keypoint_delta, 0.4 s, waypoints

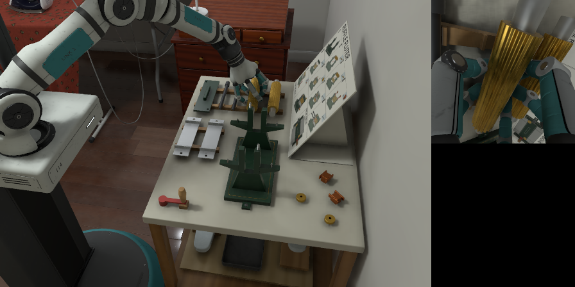R 114 801 1140, 47 88 -9, 58 -38 -72, 36, tips 0 -34 145, 27 -4 143, 10 13 139, -12 25 144, -32 -13 145. Base. Camera 835, -3 67 74, 100 5 0

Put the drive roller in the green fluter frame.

R498445482511494492496505515t500514495i488487497m499500499r493483496l518517490 B500500500
